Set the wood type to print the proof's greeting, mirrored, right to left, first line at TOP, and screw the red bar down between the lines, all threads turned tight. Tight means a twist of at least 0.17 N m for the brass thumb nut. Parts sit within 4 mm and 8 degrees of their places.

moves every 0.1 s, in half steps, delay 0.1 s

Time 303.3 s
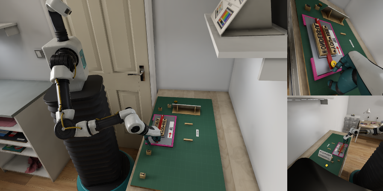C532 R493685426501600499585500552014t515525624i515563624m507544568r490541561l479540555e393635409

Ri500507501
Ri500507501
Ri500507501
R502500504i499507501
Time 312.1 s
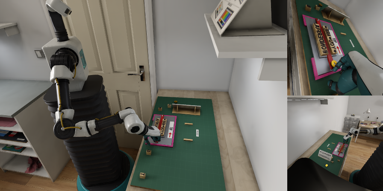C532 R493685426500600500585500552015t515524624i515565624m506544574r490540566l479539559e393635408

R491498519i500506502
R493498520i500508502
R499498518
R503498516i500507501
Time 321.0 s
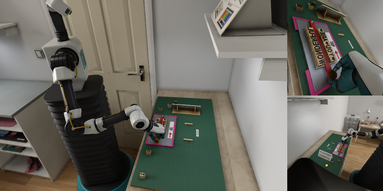C532 R499686432499600500590501544008t516531624i515562626m507544566r490540558l479540553e399643420

R498496502498546498500
R498496500498548500500t505525490i505472487m500501498r499501499
R498496500500548500500l500501499
R500496500500548500500t508524491i503472488r499502499
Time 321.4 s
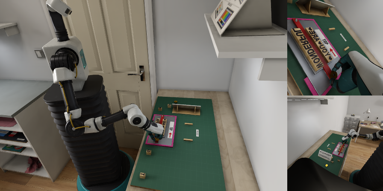C532 R499686432500600500599500516007t511531623i517562626m507545563r490541556l478541551e396647426

R498496500498548500500t510525490i504472488
R498496500498544500500
R498496500498540500500
R498496500498538500500t512526490i504473488
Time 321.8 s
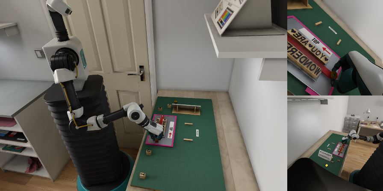C532 R500686433500600500599500485008t510531623i517562626m507545562r490543556l478542551e396651435

R496496500498538500500
R496496500498532500500
R496496498500522502500t514526490i505475489
R496496500500516502500
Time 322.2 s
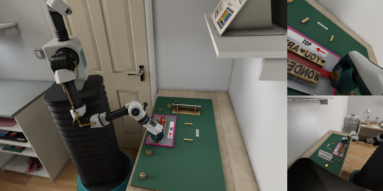C532 R500686432500600500593500463008t510530623i515561625m507545562r490543556l478542551e398653443

R496496500500514500500
R494496500498514500500
R494496500498512502500
R496496500498512502500t515527489
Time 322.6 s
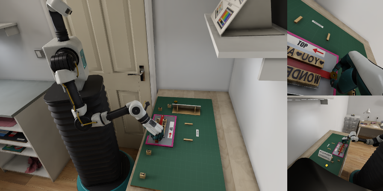C532 R500686432501600500589500454008t510530623i515562625m507545562r490543556l478542551e399654446

R496496500500514500500
R496496500500514500500
R496496500500514500500t516529488i505474489
R498496502500496500500
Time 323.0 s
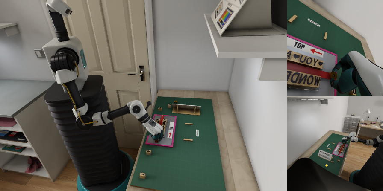C532 R500686432500600500585500447009t510529623i515561625m507545562r490543556l478542551e400654448

hold
R498496502500494500500
R498496502
hold
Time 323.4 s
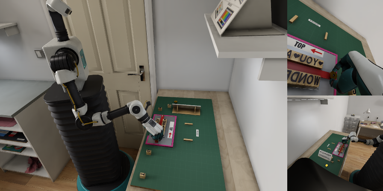C532 R500686432501600500586500449009t512529624i516561625m507545562r490543556l478542551e399654447

Rt510518494i502484494
Rt502503499i500497499
Rt500498500i500502500
Rt500496500i500504500
Rt502493500i500508500m500500502r500499501l500499501
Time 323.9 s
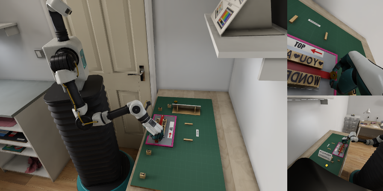C532 R500686432500600500586500449012t511527624i515564625m507545562r490543556l478542551e399654447

Rt503491501i500510500r500499502l501497503
Rt503495501i500507500m500498507r500498506l500499504
Rm500498508r500499504l501498504
Rt501501500m500499508l501499505
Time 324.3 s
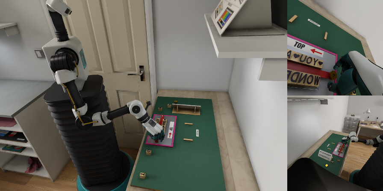C532 R500686432500600500586500449024t514520624i515573625m507544567r490541560l478540554e399654447

Rt501501500r500498503l501499504
R500492502m500500503r500498503l500500504
R500480502i500499500r500499503l500500502
R502466504r500500502
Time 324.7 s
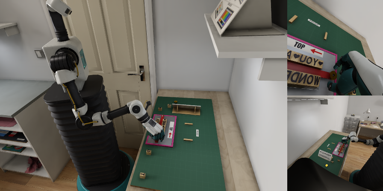C532 R500685432500600500586500449023t515520624i515573625m507543574r490539563l478539559e400654448

R507452510500498500500
R526444524500494500500r500501501
R559440552500488500500r500501501
R591438579498482500500r500501501
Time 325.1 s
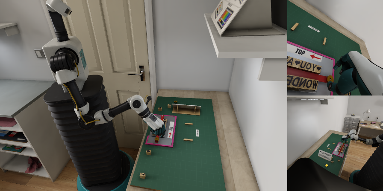C532 R503677435501600500587500451022t515521624i515573625m507543574r490540565l478539559e403654448

R610438595498478502500
R608444594498478502500
R587454575500482500500
R559466550500486498500
